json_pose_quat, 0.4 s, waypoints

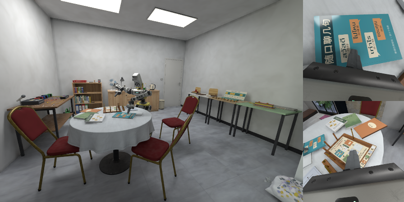R 472 -220 199, 85 0 -52, 1 -100 0, 0. L 708 218 34, 59 -1 -81, -2 -100 0, 0. Base. Camera 1986 1166 537, -89 -41 -20, -43 90 3
{"right": {"position": [0.472, -0.220, 0.199], "rotation": [0.001, -0.873, -0.003, -0.487], "gripper": 0.000}, "left": {"position": [0.708, 0.218, 0.034], "rotation": [0.004, 0.951, -0.011, 0.307], "gripper": 0.000}, "base": [0.000, 0.000, 0.000]}

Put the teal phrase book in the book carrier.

{"right": {"position": [0.476, -0.214, 0.201], "rotation": [0.000, -0.874, -0.004, -0.486]}, "left": {"position": [0.668, 0.232, 0.024], "rotation": [0.001, 0.953, -0.011, 0.302]}}
